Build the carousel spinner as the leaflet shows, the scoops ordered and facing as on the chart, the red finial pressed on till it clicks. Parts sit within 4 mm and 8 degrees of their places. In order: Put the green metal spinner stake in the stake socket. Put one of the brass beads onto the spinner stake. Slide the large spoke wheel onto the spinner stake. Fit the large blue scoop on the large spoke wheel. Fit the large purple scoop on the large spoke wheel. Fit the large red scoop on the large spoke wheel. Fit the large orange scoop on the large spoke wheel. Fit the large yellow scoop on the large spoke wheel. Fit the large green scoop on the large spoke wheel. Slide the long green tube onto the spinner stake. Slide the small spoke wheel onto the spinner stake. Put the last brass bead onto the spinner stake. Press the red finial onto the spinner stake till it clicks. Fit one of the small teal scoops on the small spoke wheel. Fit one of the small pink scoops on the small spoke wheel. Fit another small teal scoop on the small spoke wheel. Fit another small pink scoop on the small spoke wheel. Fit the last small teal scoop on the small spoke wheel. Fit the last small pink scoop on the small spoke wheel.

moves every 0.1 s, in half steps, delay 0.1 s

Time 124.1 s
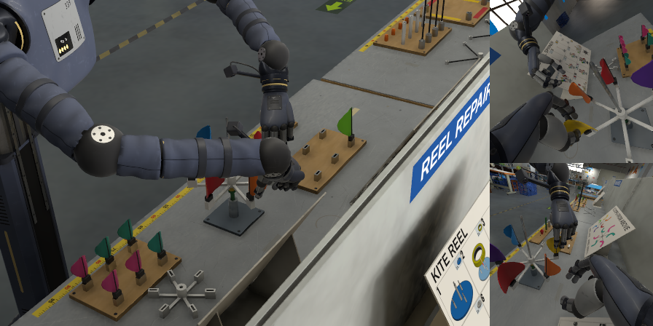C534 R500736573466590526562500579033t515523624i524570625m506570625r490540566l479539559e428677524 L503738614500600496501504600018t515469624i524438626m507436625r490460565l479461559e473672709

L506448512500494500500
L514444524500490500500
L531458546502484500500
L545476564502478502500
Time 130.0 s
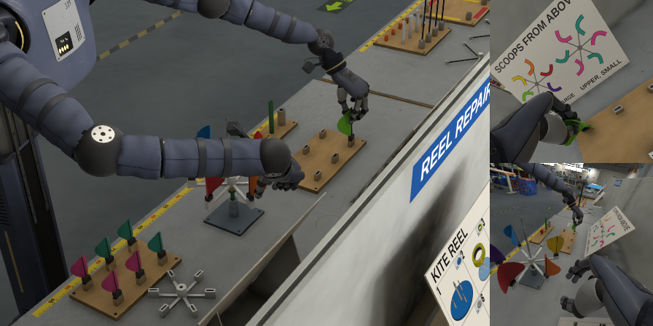C534 R500736573466590526562500579033t515523624i524570625m506570625r490540566l479539559e428677524 L559763690500600500417500555000t515459624i525449626m506448625r490459557l478459552e469681708

L498470500i497510496m500506497
L496450500t502484494m499506497e494460544
L492432494
L484422488498498500500
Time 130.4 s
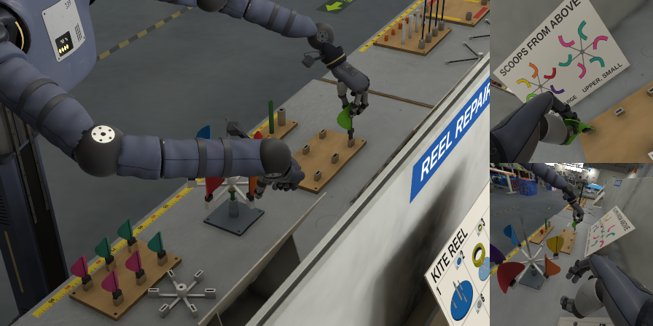C534 R500736573466590526562500579033t515523624i524570625m506570625r490540566l479539559e428677524 L559756690500600500417500555000t515459624i524450626m507448624r490457556l478458551e468677714

L474420480
L464426472
L454434461
L441440451498500500500
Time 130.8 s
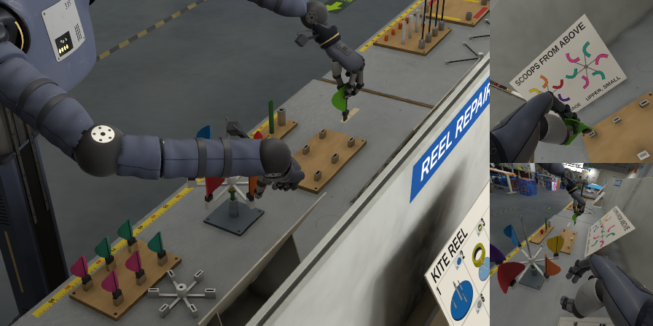C534 R500736573466590526562500579033t515523624i524570625m506570625r490540566l479539559e428677524 L554740686501600500416501554000t515459624i524450626m506448625r490457556l478458551e464665726

L435450445
L431462443500498500500
L431470443
L429478441498500500500
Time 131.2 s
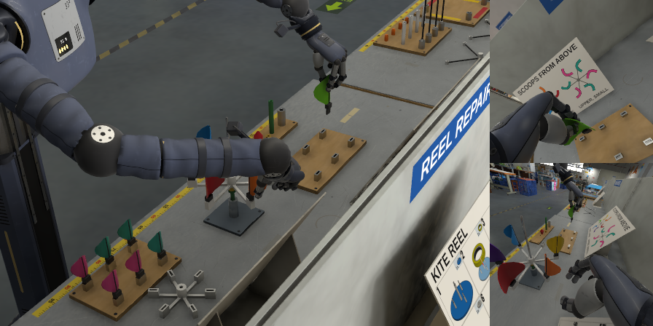C534 R500736573466590526562500579033t515523624i524570625m506570625r490540566l479539559e428677524 L541729675501600500416501554000t515459624i524450626m506448625r490457556l478458551e459658735

L427484439e488490512
L425488439e494492506
L425492437500498500500
L421496435
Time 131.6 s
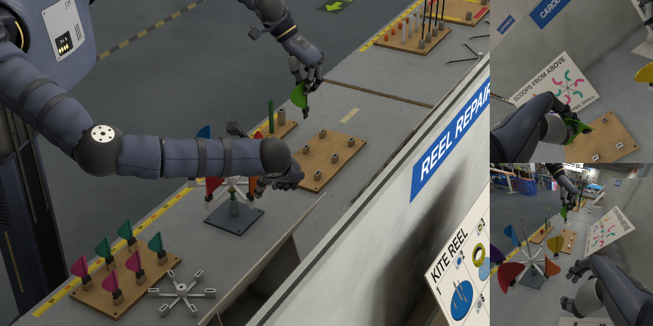C534 R500735573466590526562500579033t515523624i524570625m506570625r490540566l479539559e428677524 L525725663502600499416502554000t515459624i524450626m506448625r490457556l478458551e456656738

L421500435498500500500
L423504437498500500500
L427510439
L429514441
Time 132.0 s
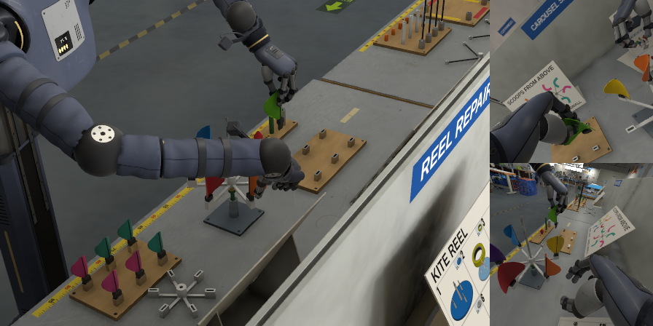C534 R500736573466590526562500579033t515523624i524570625m506570625r490540566l479539559e428677524 L506725647503600498415503553000t515459624i524450626m506448625r490457556l478458551e458660735

L435520447500500500500e522524474
L445528455e522524472
L464528468
L482522484
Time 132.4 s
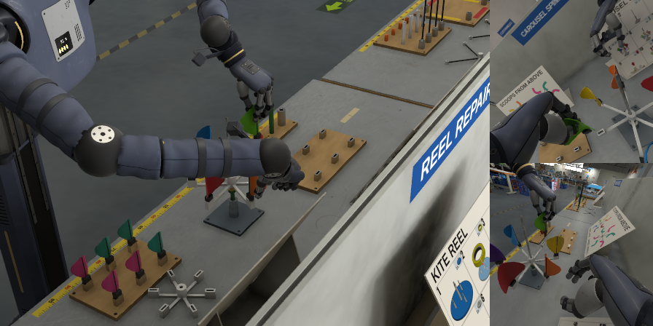C534 R500736573466590526562500579033t515523624i524570625m506570625r490540566l479539559e428677524 L494729638503600498415504553000t515459624i524450626m506448625r490457556l478458551e461665730

L492514496
hold
hold
L500500498
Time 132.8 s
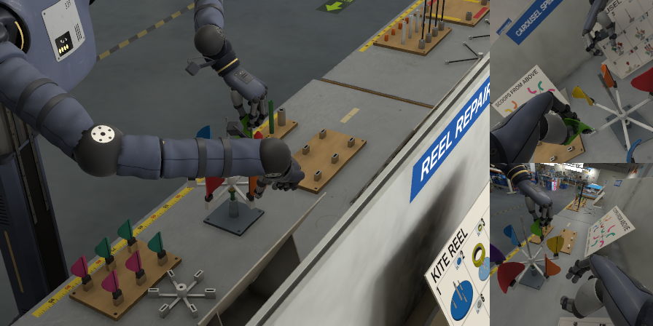C534 R500736573466590526562500579033t515523624i524570625m506570625r490540566l479539559e428677524 L491733636503600498415503553000t515459624i524450626m506448625r490457556l478458551e462667729

hold
L500500500500498500500
L500502500
L500506500498496500500
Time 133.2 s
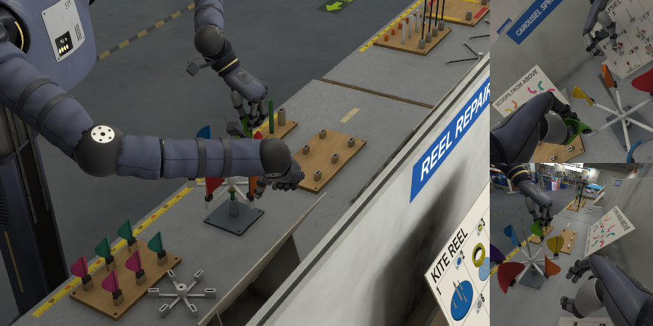C534 R500736573466590526562500579033t515523624i524570625m506570625r490540566l479539559e428677524 L492733636503600498415503552000t515459624i524450626m506448625r490457556l478458551e462667728

L500510500498492500500
L502512500498492500500
L502512498
L500512500500498500500
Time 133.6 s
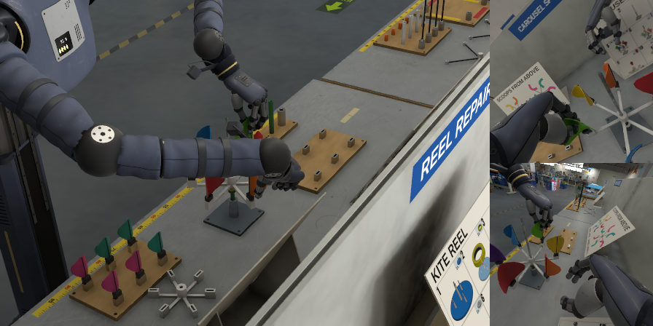C534 R500736573466590526562500579033t515523624i524570625m506570625r490540566l479539559e428677524 L492735635503600497412504548000t515459624i524450626m506448625r490457556l478458551e462669728

L498514500
L498518500
L500520500
L500518500
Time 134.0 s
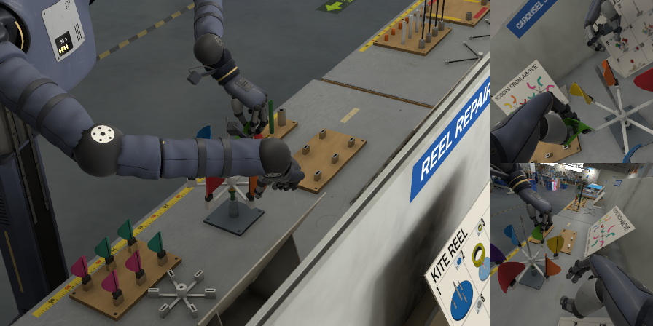C534 R500736573466590526562500579033t515523624i524570625m506570625r490540566l479539559e428677524 L492738635503600497412504548000t515459624i524450626m506448625r490457556l478458551e462671727

L500514500
L500508500
L500504500
hold
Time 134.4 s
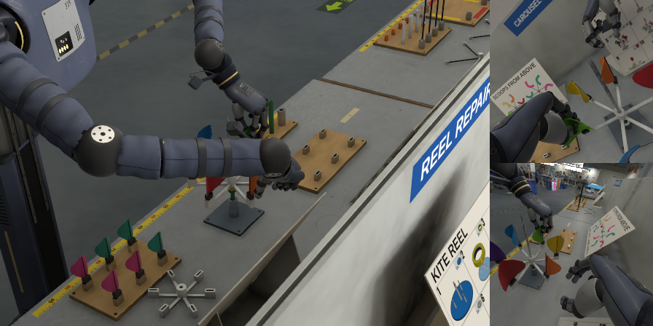C534 R500736573466590526562500579033t515523624i524570625m506570625r490540566l479539559e428677524 L492741635503600497412504548000t515459624i524450626m506448625r490457556l478458551e462672727

hold
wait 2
L500498500t501492497i498505498m500503498
Lt499500500i500501500m500501500
Lt500502500i500498500m500498500
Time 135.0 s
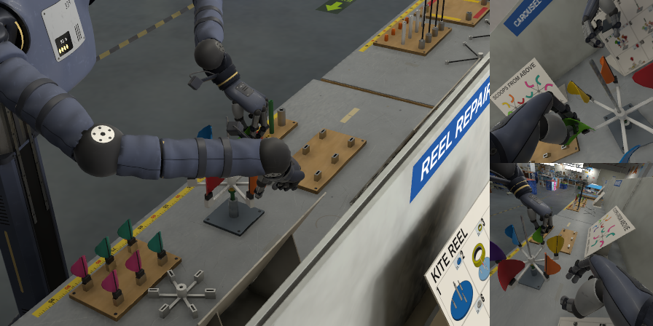C534 R500736573466590526562500579033t515523624i524570625m506570625r490540566l479539559e428677524 L492741635503600497412504548000t515460624i524449626m506448624r490457556l478458551e462672727

Lt500502500i501495501m500497500
Lt500503500i500498499m500496500
Lt501507500i502487499m500492500r500501502l500501501
Lt501510500i502484499m500492501r500502504l500500503
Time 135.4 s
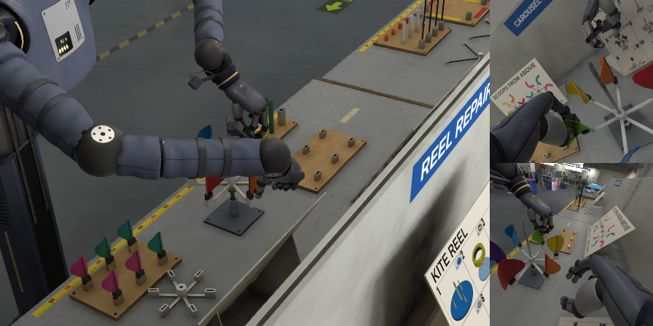C534 R500736573466590526562500579033t515523624i524570625m506570625r490540566l479539559e428677524 L492741635503600497412504548002t514463624i524449626m506444625r490457556l478458551e462672727

Lt501507500i500488499m500493501r500501503l500501503
Lt500502500i499495500r500501506l501502506
Li499500500
L498496500r500501505l500500503
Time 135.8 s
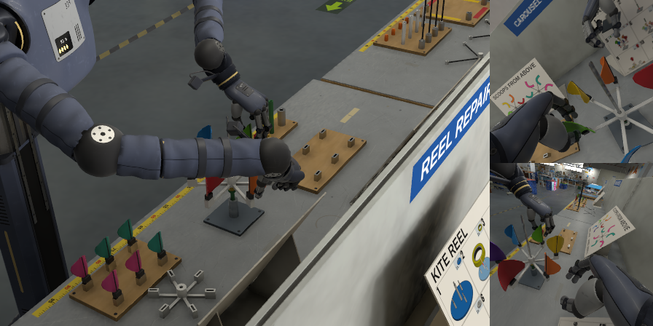C534 R500736573466590526562500579033t515523624i524570625m506570625r490540566l479539559e428677524 L492741635503600497412504548020t515471624i524435625m506436626r490459562l478460556e462672727

L498490500r500500502l500500502
L500480500r500500502
L500468500
L500456508500502500500t500503500i500497500m500497499
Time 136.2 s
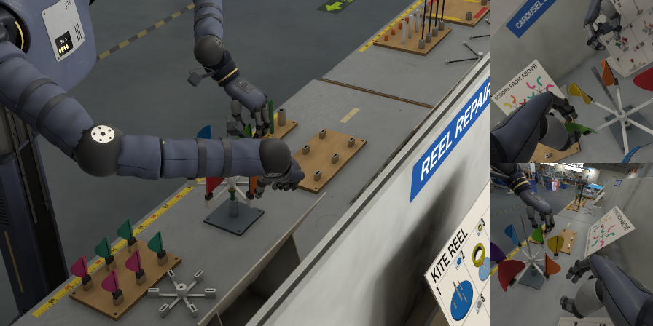C534 R500736573466590526562500579033t515523624i524570625m506570625r490540566l479539559e428677524 L492738635503600497412504548019t515470624i524436625m506436626r490460566l478461559e462671727

L500450520500506500500
L504456536500514500500m500498500
L507472556500524500500
L511488574502530502500
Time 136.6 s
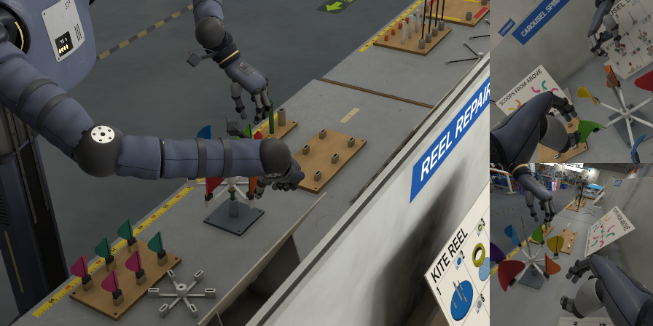C534 R500736573466590526562500579033t515523624i524570625m506570625r490540566l479539559e428677524 L492729641503600497416504554025t515473624i524433625m506433625r490460566l478461559e459665733

L513500586502534502500
L515506590500536502500
L515508588500534500500
L513510584502532500500
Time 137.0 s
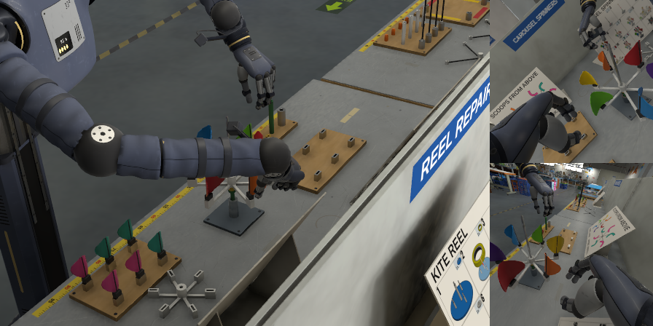C534 R500736573466590526562500579033t515523624i524570625m506570625r490540566l479539559e428677524 L495729659501600497432503574025t515473624i524433625m506433625r490460566l478461559e446656745

L513514580502532500500
L515516578500534500500
L513516580500534500500
L513518580502534500500
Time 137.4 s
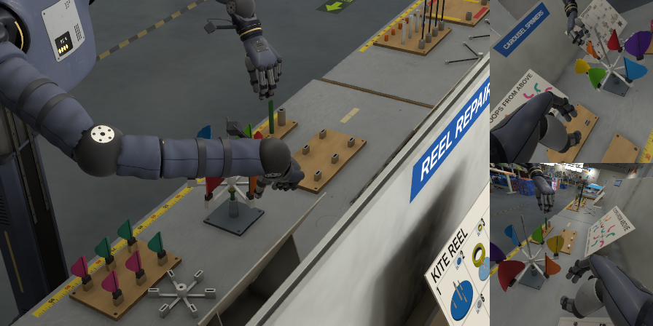C534 R500736573466590526562500579033t515523624i524570625m506570625r490540566l479539559e428677524 L499732677501600498452502588025t515473624i524433625m506433625r490460566l478461559e438652750

L513520578502534500500
L513522576500534500500
L511526576500534500500
L513530576502534500500
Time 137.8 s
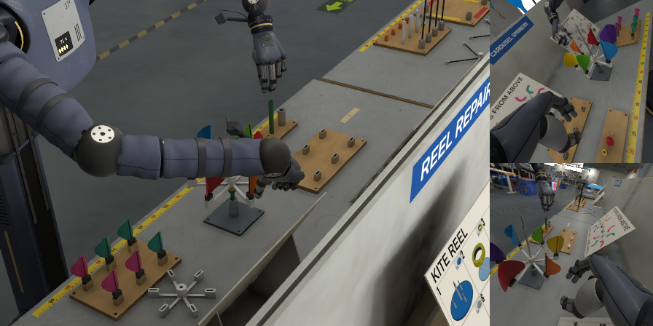C534 R500736573466590526562500579033t515523624i524570625m506570625r490540566l479539559e428677524 L502736694500600498474502597025t515473624i524433625m506433625r490460566l478461559e436652751

L513534570502534500500e528512486
L509540562502532500500e534514482
L509542548502526500500
L504544534502520500500
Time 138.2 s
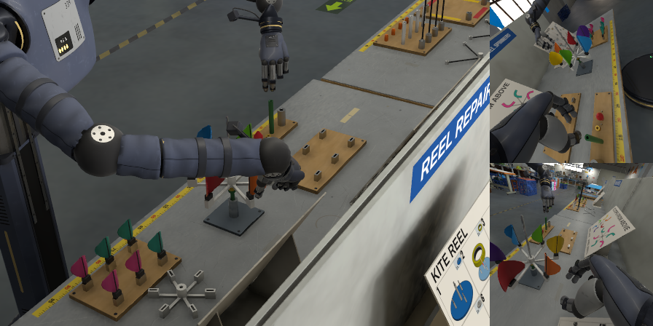C534 R500736573466590526562500579033t515523624i524570625m506570625r490540566l479539559e428677524 L504744709500600499498501600025t515473624i524433625m506433625r490460566l478461559e442654748

L502534518502512500500
L500520506502506500500
L500508500
hold
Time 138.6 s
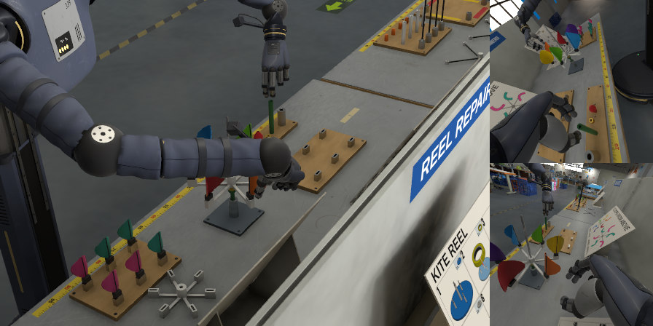C534 R500736573466590526562500579033t515523624i524570625m506570625r490540566l479539559e428677524 L505750712500600500506500600025t515473624i524433625m506433625r490460566l478461559e446658745

hold
L500500500
L500510500
L502522498
L502536498
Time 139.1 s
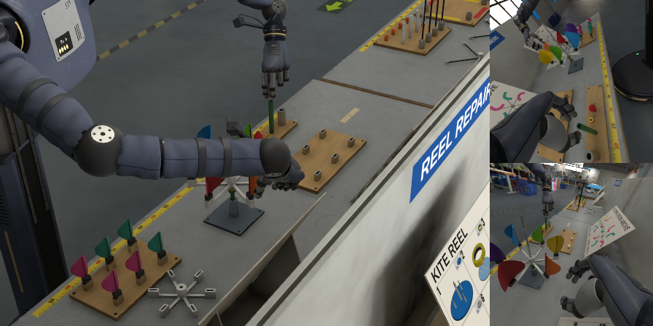C534 R500736573466590526562500579033t515523624i524570625m506570625r490540566l479539559e428677524 L505751712500600500506500600025t515473624i524433625m506433625r490460566l478461559e446659744

L502544498
L502536500
L500520500
L500508500
